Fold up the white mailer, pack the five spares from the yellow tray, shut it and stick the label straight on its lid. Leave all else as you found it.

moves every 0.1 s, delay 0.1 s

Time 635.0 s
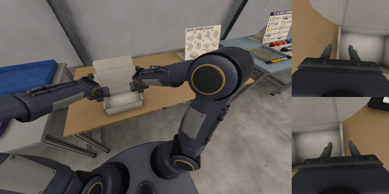C552 R487622363487589544596500529054e543530287 L429620344487590542596500529051e418533249 E482552

R553487491492500497500 L464474455490506497497
R559492491492500497500 L459481451492512498500
R560492491493500498500 L458488450495518499497
R559492492493500498500 L458492450498522500500
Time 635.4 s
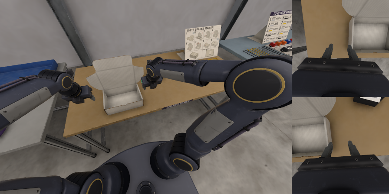C552 R510616359489594533596500530051e561531280 L413609325495595532599499516045e416533228 E482552

R549494493493500497500 L458494451500524500497
R526497496 L458495451501525500500
R508499499 L457495450501526500497
L457494450500526501500
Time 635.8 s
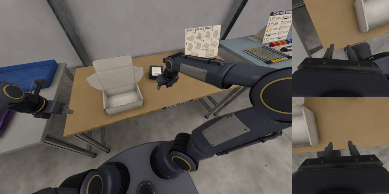C552 R526614357492596526595500530051e566532276 L395607304507594532598499481039e420534214 E482552

L458494451500526501497
L457495450500526501500
L457495449500526500500
L458495450500525500500
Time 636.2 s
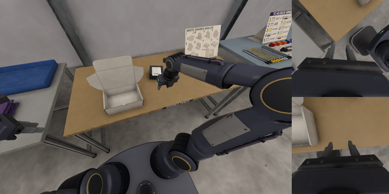C552 R526614357492596526596500530051e566532276 L376604283519594528584499446036e421534215 E482552

L457494449500526500500
L457495449500526501500
L464496457500522501500
L481498476500513500500
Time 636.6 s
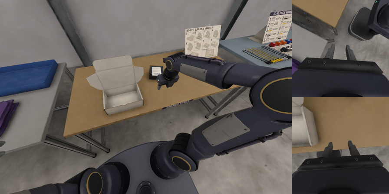C552 R526614357492596526596500530051e566532276 L358602262528594520559500419036e415533229 E482552

L495499493
hold
hold
hold
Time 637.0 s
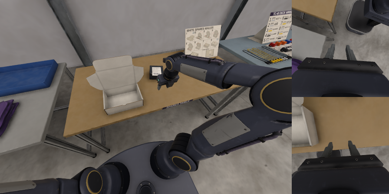C552 R526614357492596526596500530051e566532276 L355601258530594518553500415036e413533232 E482552

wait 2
R502500500
hold
R501500499
hold
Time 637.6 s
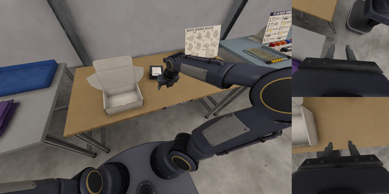C552 R527614358492596526596500530051e566532276 L355601258530594518553500415036e413533232 E482552

hold
B502496500
B506487500
B511477500
L503498501500500501500 B516467500
